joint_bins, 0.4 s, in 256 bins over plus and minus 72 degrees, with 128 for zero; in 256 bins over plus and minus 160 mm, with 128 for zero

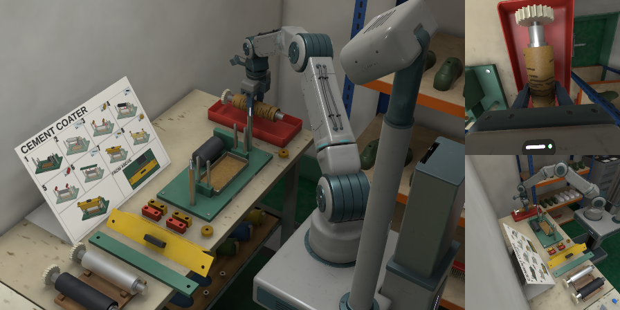R joints 44 52 13 70 -11 60 -33, 572 -384 71, 0 0 -100, 5 -100 0, 48. Torso joints 483. Base. Camera -352 1030 1208, 46 -64 -62, -81 -59 1

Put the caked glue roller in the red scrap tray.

130 132 131 130 125 122 130 81 128 128 128 128
